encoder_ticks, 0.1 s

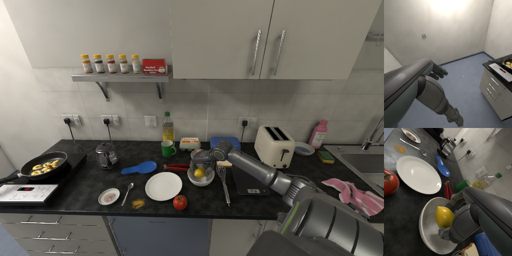R joints 5 55 103 46 -62 -2, 584 -570 990, 9 -18 -98, 97 22 5, 50, tips 18 21 148, 29 90 149, 8 87 149, -12 51 67, -26 49 61. L joints 33 128 135 100 -71 105, 436 414 1478, 29 -25 -92, -68 -73 -1, 114, tips 18 13 147, 25 -124 148, 5 -124 149, -15 -125 145, -33 -123 122. Torso joints 875. Camera 120 -63 1632, 64 -61 -47, -69 -73 0
2104,2672,3222,2573,1343,2023,50,18,21,148,29,90,149,8,87,149,-12,51,67,-26,49,61,2426,3503,3579,3181,1239,3240,114,18,13,147,25,-124,148,5,-124,149,-15,-125,145,-33,-123,122,875

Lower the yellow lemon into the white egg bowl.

2096,2641,3199,2553,1366,1998,35,19,31,147,27,85,149,7,85,148,-12,51,66,-26,49,61,2427,3501,3579,3181,1237,3240,114,18,13,147,25,-124,148,5,-124,149,-15,-125,145,-33,-123,122,875
